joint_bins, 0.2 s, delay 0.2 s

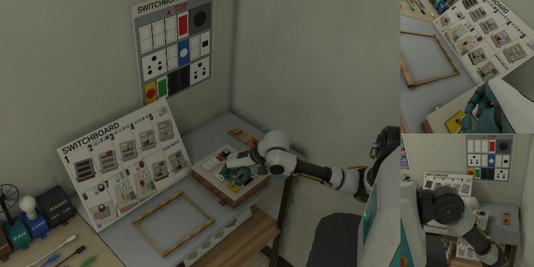R joints -6 31 121 22 -68 15, 434 -327 77, 10 1 -99, 99 2 10, 0, tips 17 36 106, 19 53 108, 7 44 66, -10 41 60, -21 40 54. Torso joints 368. Base. Camera 237 612 1051, 25 -74 -63, -95 -32 0

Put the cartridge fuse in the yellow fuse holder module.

126 125 126 125 132 126 0 128 128 128 128 128 128 128 128 128 128 128 128 128 128 128 128 128 128 128
